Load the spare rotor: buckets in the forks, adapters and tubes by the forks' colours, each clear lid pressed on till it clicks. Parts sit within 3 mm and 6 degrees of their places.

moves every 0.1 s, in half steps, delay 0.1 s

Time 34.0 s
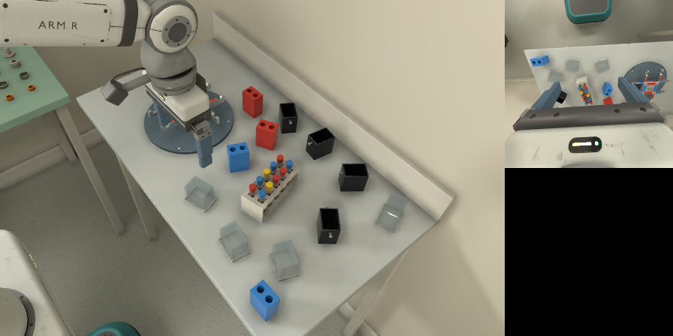C552 R470635369500600500437500577110e398548316

hold
B503500497
B512500490
B524500480
B534499469
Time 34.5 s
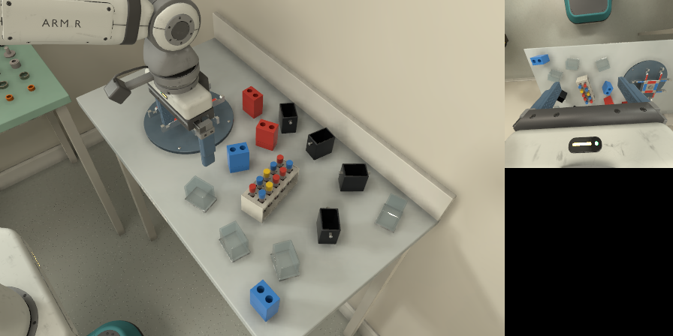C552 R475634370500600500438500578110e402548319

R506502501 B539499462
B541499457
B537498458
B529498463
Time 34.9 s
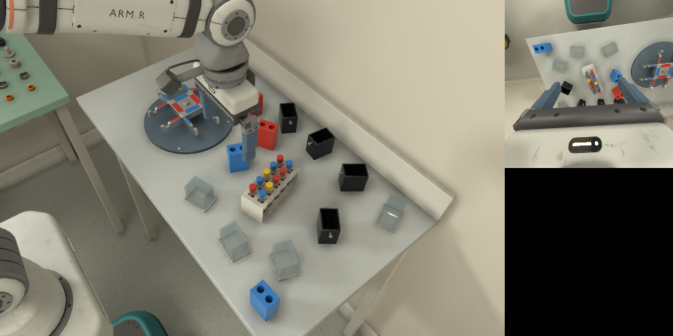C552 R494635372500600500444500583110e417548327

B518497474
hold
R496498500
hold
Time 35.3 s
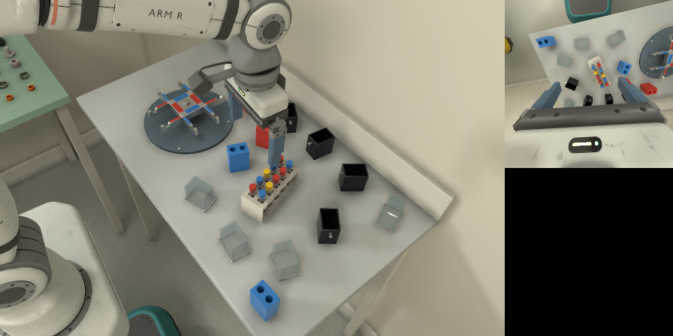C552 R499634371500600500448500585110e421548329

hold
R502502501
hold
hold
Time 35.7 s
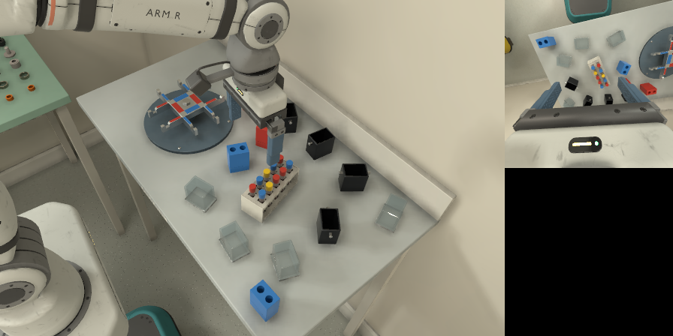C552 R499635371500600500448500585110e421548329

hold
R511504498500492500460 B500500500
R525508496500482500460
R551518494500466500460
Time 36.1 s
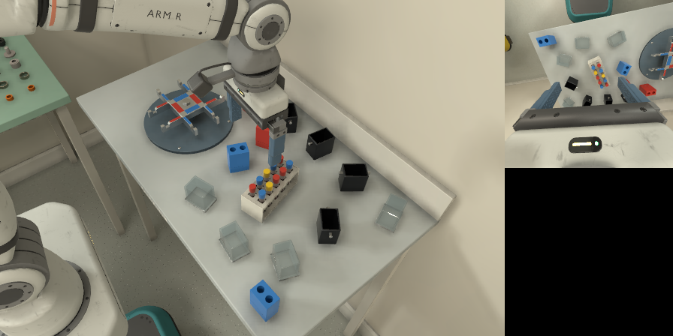C552 R501635370500600500443500582109e422549329

R572526491500450500460
R592532487500438500460
R599536486501432498468
R601546487501430498500
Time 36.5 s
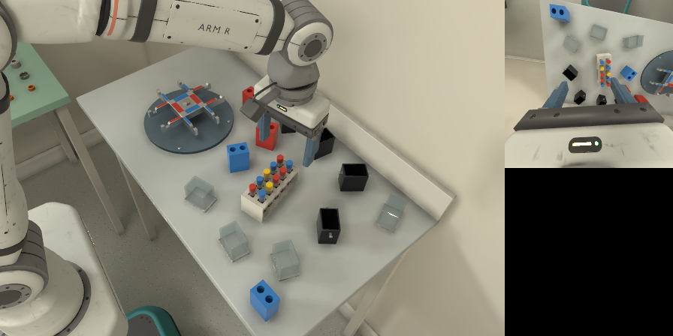C552 R519642368500600500415500552073e437553334

R595556486500432500500
R579572489500444500500
R560584493501458498500
R539588493499472497500
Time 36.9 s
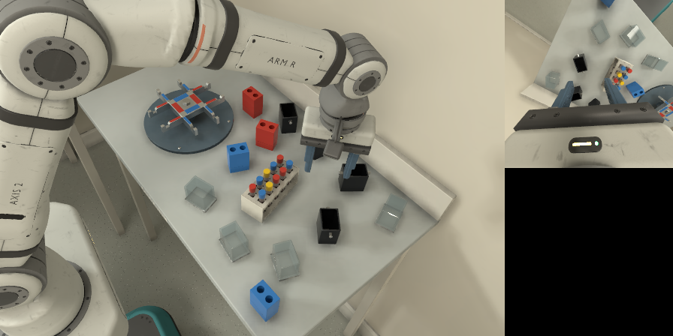C552 R535656366499600500401499514059e454561337

R525586496499482497500
R516584497501488498500
R511580498501492498500
R507576498500496500500
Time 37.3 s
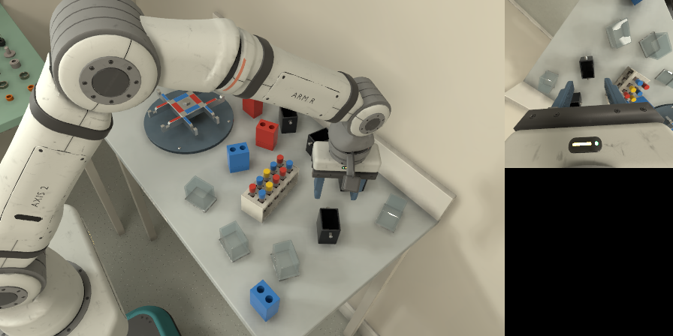C552 R539673365500600500400500504059e463567340

R504572500500498500500
R502562501
R500548500
R500528500
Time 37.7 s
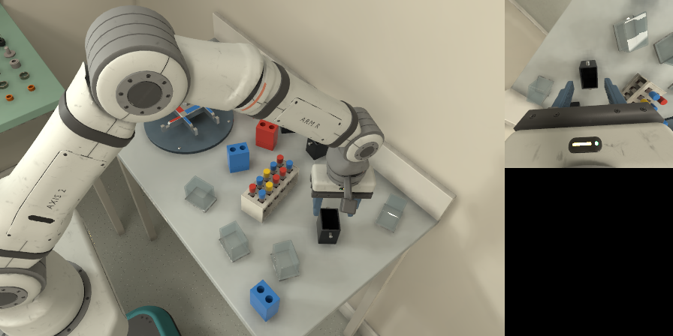C552 R540687365500600500400500503059e469572341

R500512500
hold
hold
hold
R499508502
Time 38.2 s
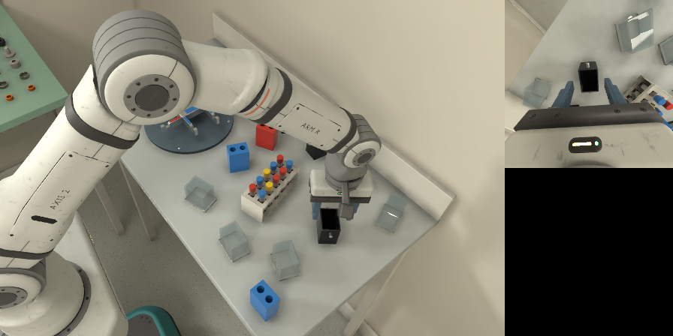C552 R540688365500600500400500503059e469573342

R499518502
R499532502
R501538503
R499536502
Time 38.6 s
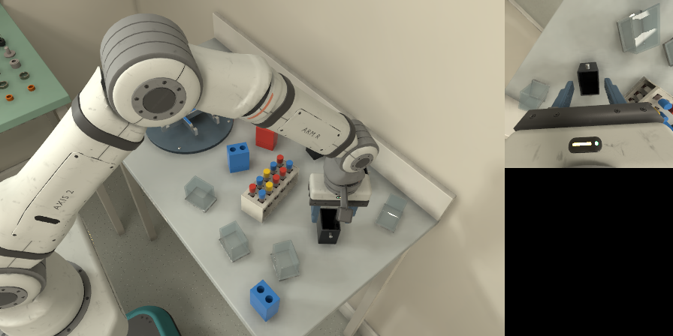C552 R540694366500600500400500503059e472576343

R500526500500500500472
hold
hold
hold
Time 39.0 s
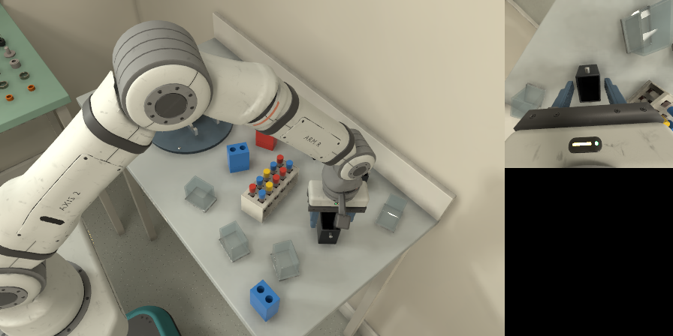C552 R540697366500600500400500503050e473577343

hold
hold
hold
hold
R500486500
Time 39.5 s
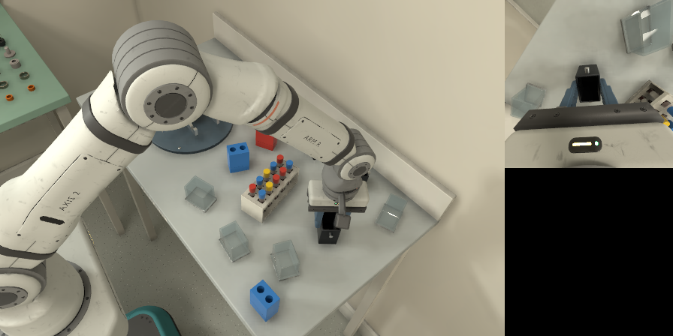C552 R540697366500600500400500503039e473577343

R500470500
R500444500
R497422501
R492408504
